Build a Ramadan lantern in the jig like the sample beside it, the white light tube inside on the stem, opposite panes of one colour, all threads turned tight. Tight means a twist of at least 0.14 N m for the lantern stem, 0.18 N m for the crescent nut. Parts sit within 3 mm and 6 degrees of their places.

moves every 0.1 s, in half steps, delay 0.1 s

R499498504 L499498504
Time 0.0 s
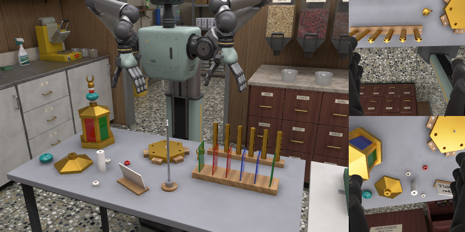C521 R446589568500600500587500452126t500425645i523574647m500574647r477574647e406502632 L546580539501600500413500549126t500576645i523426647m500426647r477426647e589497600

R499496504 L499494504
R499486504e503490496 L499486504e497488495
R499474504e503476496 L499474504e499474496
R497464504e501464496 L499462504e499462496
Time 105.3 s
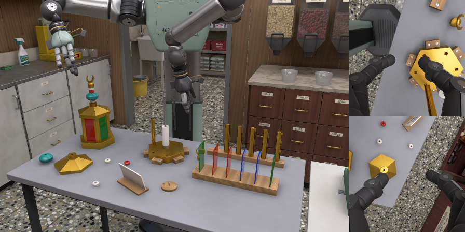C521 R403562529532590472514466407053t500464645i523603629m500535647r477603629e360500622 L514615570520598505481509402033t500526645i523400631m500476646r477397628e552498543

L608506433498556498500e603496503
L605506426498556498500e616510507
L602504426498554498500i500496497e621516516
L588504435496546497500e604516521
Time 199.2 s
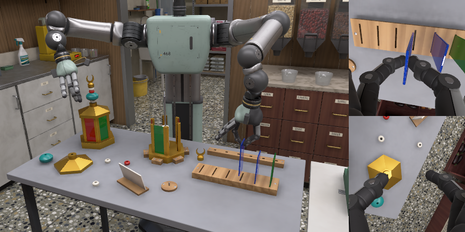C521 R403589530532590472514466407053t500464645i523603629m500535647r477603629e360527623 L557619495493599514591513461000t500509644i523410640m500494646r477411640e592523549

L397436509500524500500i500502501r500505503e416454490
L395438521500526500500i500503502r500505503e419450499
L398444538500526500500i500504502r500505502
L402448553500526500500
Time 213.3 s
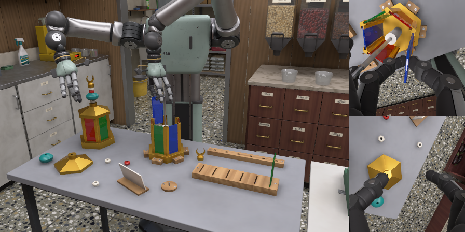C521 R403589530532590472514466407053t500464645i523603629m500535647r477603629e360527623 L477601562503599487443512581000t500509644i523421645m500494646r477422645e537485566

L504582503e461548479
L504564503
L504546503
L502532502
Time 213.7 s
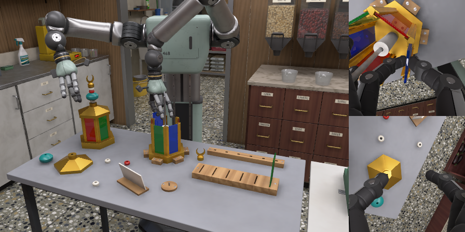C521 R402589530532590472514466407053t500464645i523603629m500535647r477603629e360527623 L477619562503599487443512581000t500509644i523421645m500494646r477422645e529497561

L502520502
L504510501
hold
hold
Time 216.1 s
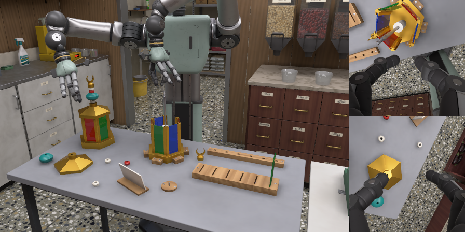C521 R403589530532590472514466407053t500464645i523603629m500535647r477603629e360527622 L482583563504599487428512569020t500520645i523400632m500482646r477398629e548477572

L616530458500406500500e574524470
L619532457498404500500e580530471
L615530452498406500500e580534473
L610528445498406498500e579536477
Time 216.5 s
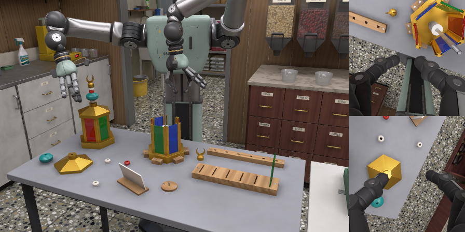C521 R403589530532590472514466407053t500464645i523603629m500535647r477603629e360527623 L506590554511599492401512507020t500520645i523400632m500482646r477398629e565482565

L608528437498404498500e576538482
L605528430498406500500e573540488
L604528426498406500500e568542491
L604528426500406498500e562544492
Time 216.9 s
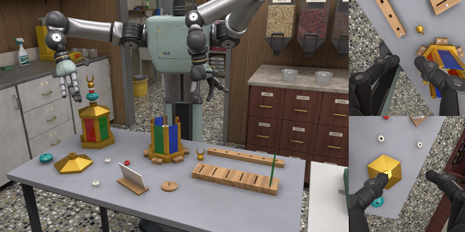C521 R403589530532590472513466407053t500464645i523603629m500535647r477603629e360527623 L530596540514599501421512440020t500520645i523400632m500482646r477398629e583491561

L602528426500406498500e554544493
L598528425498406498500e546544491
L594532420498406498500e535548487
L591536416498404498500e521552483
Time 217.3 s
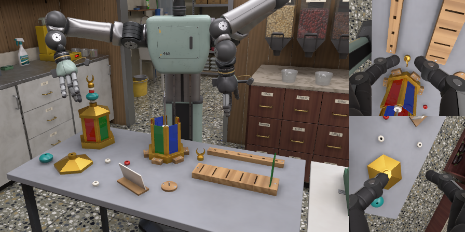C521 R403589530532590472514466407053t500464645i523603629m500535647r477603629e360527623 L551603524510599511480513403020t500520645i523400632m500482646r477398629e596500560

L584542411498404498500e508556477
L576542409500408498500
L572544409500408498500
L570544410498410498500
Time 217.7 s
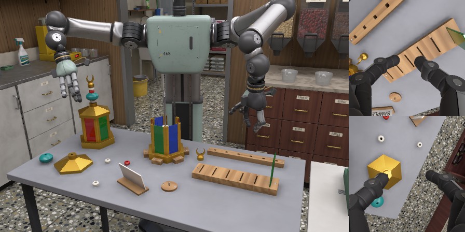C521 R403589530532590472514466407053t500464645i523603629m500535647r477603629e360527623 L572613502501599517557514419020t500520645i523400632m500482646r477398629e598516554

L560540421498420500500
L547532439498438500500
L526530464498464500500
L511530486498484500500
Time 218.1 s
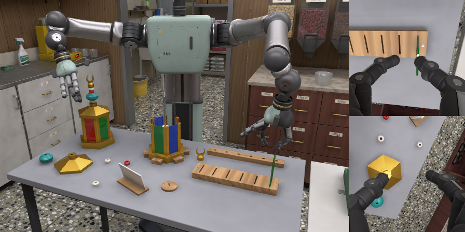C521 R403589530532590472514466407053t500464645i523603629m500535647r477603629e360527623 L583621488493599516589513457020t500520645i523400632m500482646r477398629e593526549

L503518496
hold
hold
hold
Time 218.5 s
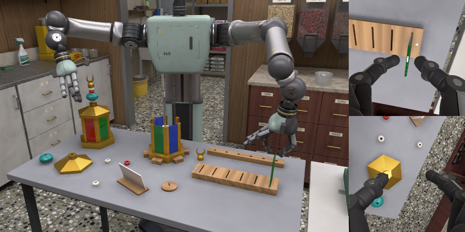C521 R403589530532590472514466407053t500464645i523603629m500535647r477603629e360527623 L584625485492599515592513463020t500520645i523400632m500482646r477398629e591530547

hold
L501512504t500498500i500497497m500501500
L502524502t500494500m500504500
L502524502
L500518502t500494500m500504500
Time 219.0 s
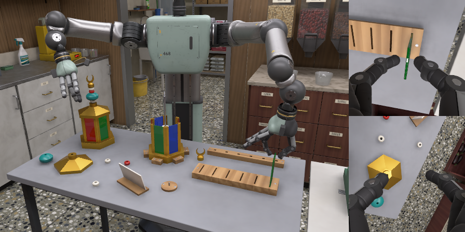C521 R403589530532590472514466407053t500464645i523603629m500535647r477603629e360527623 L584628485492599514592513463018t500518645i523401632m500483646r477398629e591532547

Lt500494500m500505500
Lt500494500
L501498504t500494500m500505500
Lt500494500m500505500
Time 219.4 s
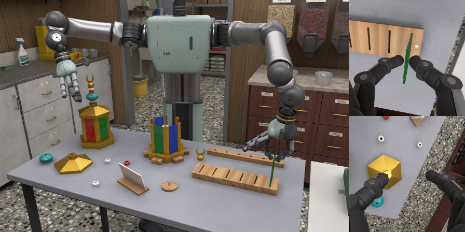C521 R403589530532590472514466407053t500464645i523603629m500535647r477603629e360527623 L584630485492599514592513463005t500512645i523401632m500489646r477398629e590533547

Lm500505500
Lt500492496i500498498m500512494r500502502
Lt500485491i500501500m500524486r500504504
L501496504t500478486i500504503m500533478r500506505
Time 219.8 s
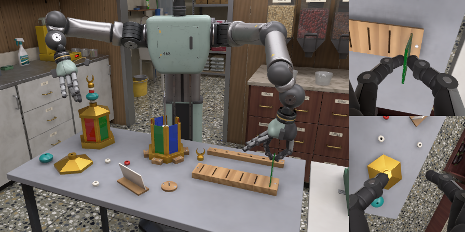C521 R403589530532590472514466407053t500464645i523603629m500535647r477603629e360527623 L584630485492599514592513463000t500508646i523401632m500491647r477398629e591533547

L501478504t500479487i500505504m500531480r500506505
L499458506500502500500t500479488i500504503m500532480r500506505
L493444515500514500500i500502502r500507505
L488440526500528500500i500502501r500507505
